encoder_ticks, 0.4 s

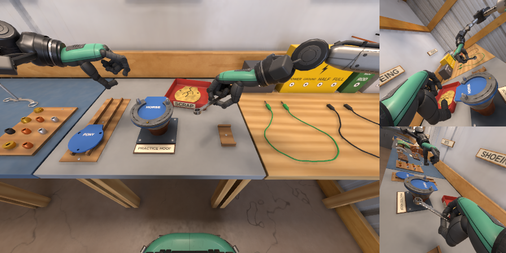R joints 133 61 -116 117 116 -35 1, 498 -81 128, -3 31 -95, 67 71 21, 0, tips 18 45 105, 19 54 110, 6 45 64, -10 43 58, -22 41 53. L joints 95 71 -72 95 145 -57 -62, 548 202 184, 17 -51 -84, -26 80 -54, 16, tips 17 -25 106, 17 -69 108, 6 -44 74, -10 -40 66, -22 -39 59. Torso joints 170. Base. Head 0 34. Camera 183 0 371, 68 0 -73, 0 -100 0
3561,2747,728,3378,3368,1651,2056,0,18,45,105,19,54,110,6,45,64,-10,43,58,-22,41,53,3128,2857,1229,3125,3701,1394,1343,16,17,-25,106,17,-69,108,6,-44,74,-10,-40,66,-22,-39,59,170,0,0,2048,2047,2439

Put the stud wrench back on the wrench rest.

3447,2751,834,3274,3546,1493,1691,0,20,57,97,22,37,98,6,45,64,-10,43,57,-22,41,53,3128,2856,1229,3124,3702,1394,1343,16,17,-26,106,17,-69,107,6,-44,74,-9,-40,66,-21,-39,59,170,0,0,2048,2048,2439
